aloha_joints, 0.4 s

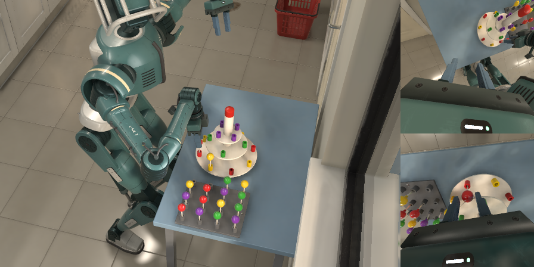R joints 72 35 -81 131 -112 100 -103, 343 -97 108, 19 -1 -98, -25 97 -6, 37. L joints 115 83 -67 133 -59 96 -144, 294 259 353, 31 -29 -91, -42 -90 15, 44. Torso joints 333. Base. Camera 821 -1385 1577, -24 65 -72, 93 36 2
[2.010, 1.450, -1.172, 2.325, -1.024, 1.680, -2.512, 0.40, 1.264, 0.615, -1.407, 2.285, -1.959, 1.743, -1.799, 0.33, 0.333, 0.000, 0.000, 0.000]

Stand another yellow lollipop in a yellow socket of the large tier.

[2.010, 1.449, -1.172, 2.326, -1.025, 1.680, -2.511, 0.40, 1.365, 0.701, -1.362, 2.297, -1.823, 1.731, -1.712, 0.33, 0.334, 0.000, 0.000, 0.000]
